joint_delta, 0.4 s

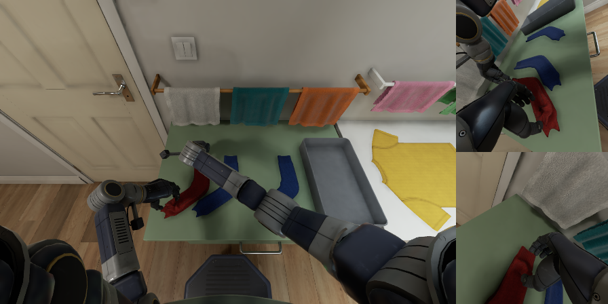R joints -31 42 -28 44 -13 -60 58, 548 131 867, 0 0 -100, 100 3 0, 51, tips 14 14 124, 21 79 125, 4 80 125, -13 80 122, -27 82 109. L joints 20 -7 7 103 37 -88 -78, 351 224 878, 0 0 -100, -62 79 0, 46, tips 15 -16 124, 21 -77 125, 4 -77 125, -13 -78 122, -28 -80 109. Torso joints 708. Base. Head 0 55. Camera 105 1 1558, 57 0 -82, 0 -100 0

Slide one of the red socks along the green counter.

R471504501438470518583501t500500500i500500500m500501500r500500500l500500500 L500500500500500500500499t500500500i500500500m500500500r500500500l500500499 B500500500
